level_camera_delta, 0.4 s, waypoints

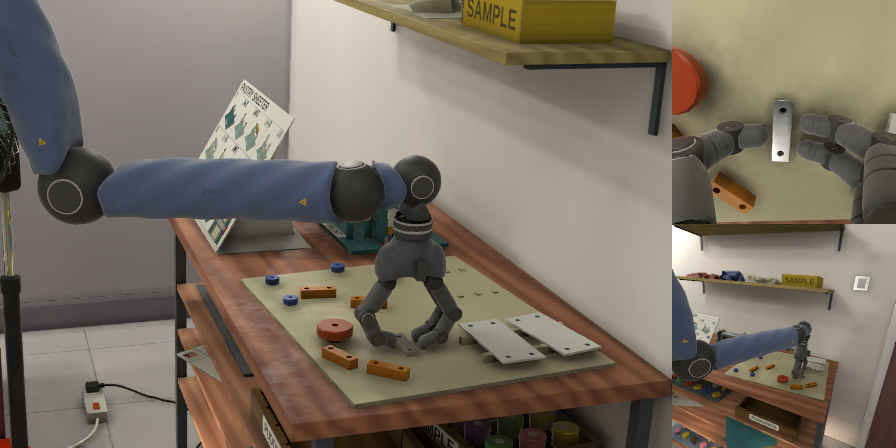R 134 691 1572, 0 100 -1, 96 0 29, 30, tips 0 -27 158, 15 25 160, -15 26 161. Base. Camera 1464, 1 30 95, 100 -4 0

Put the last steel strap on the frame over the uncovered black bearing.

R500500500500500500488t500505500i500493500m500493499 B500500500
